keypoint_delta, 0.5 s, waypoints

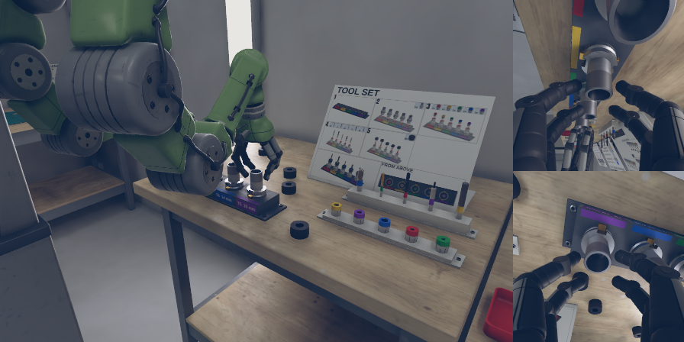R -7 327 801, 6 99 13, -91 0 40, 41, tips 19 -29 146, 18 28 147, -18 25 146, -18 -26 146. L -185 322 941, 47 85 -25, 48 0 88, 41, tips 18 28 146, 18 -28 146, -18 -25 146, -18 25 146. Base. Camera 425, -1 38 93, 100 4 0

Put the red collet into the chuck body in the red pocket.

R531460481487500501521500495t500508499i500489498m500491499r500509499 L488455523489507531505506514t500501500i500499500m500496501r500504501 B500500500
